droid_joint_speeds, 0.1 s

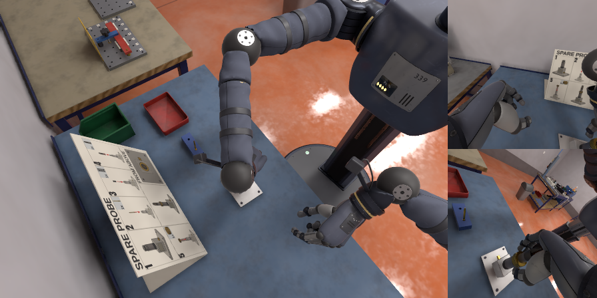R joints 94 17 -110 70 115 -109 -156, 509 -148 961, 0 0 -100, -89 -45 0, 35, tips 15 21 124, 24 72 125, 6 72 125, -10 42 57, -22 41 51. L joints 66 43 -67 126 -146 80 -67, 534 67 1054, 25 -56 -79, -92 -40 0, 15, tips 15 -26 125, 15 -67 125, 6 -44 75, -10 -40 66, -21 -39 60. Torso joints 718. Base. Camera 768 80 1723, -30 -37 -88, -76 65 -1

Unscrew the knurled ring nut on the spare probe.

[-0.15, 0.28, 0.24, -0.17, 0.48, 0.24, 1.19, 0.62, 0.000, 0.000, 0.000, 0.000, 0.000, 0.000, 0.000, 0.000, 0.000, 0.001, 0.003, 0.011, 0.000, -0.001, 0.011, 0.01, -0.02, -0.01, -0.01, 0.00, 0.01, 0.00, 0.85, 0.000, 0.000, 0.000, 0.000, 0.000, 0.000, 0.000, 0.000, 0.000, 0.000, 0.000, 0.000, 0.000, 0.000, 0.000, 0.000, 0.000, 0.000, 0.00]
